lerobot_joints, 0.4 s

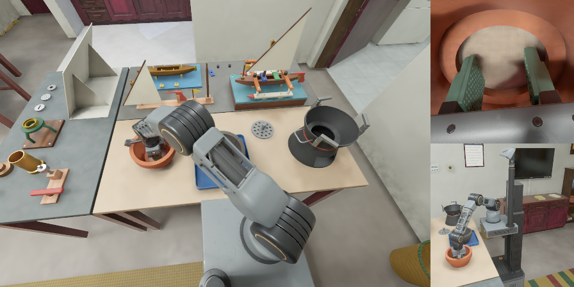R joints -46 58 78 2 43 124, 445 395 18, 0 3 -100, 99 17 0, 46. Torso joints 483. Base. Head -5 57. Camera 16 160 738, 54 -5 -84, -8 -100 0
{"j1.pos": -45.5, "j2.pos": 57.9, "j3.pos": 77.8, "j4.pos": 2.0, "j5.pos": 42.8, "j6.pos": 124.2, "grip.pos": 48, "t1.pos": 482.9, "forward.pos": 0.0, "left.pos": 0.0, "turn_left.pos": 0.0, "pan.pos": -4.8, "tilt.pos": 57.1}

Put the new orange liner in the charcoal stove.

{"j1.pos": -45.5, "j2.pos": 58.3, "j3.pos": 77.8, "j4.pos": 2.1, "j5.pos": 42.4, "j6.pos": 124.1, "grip.pos": 74, "t1.pos": 482.9, "forward.pos": 0.0, "left.pos": 0.0, "turn_left.pos": 0.0, "pan.pos": -4.9, "tilt.pos": 57.1}
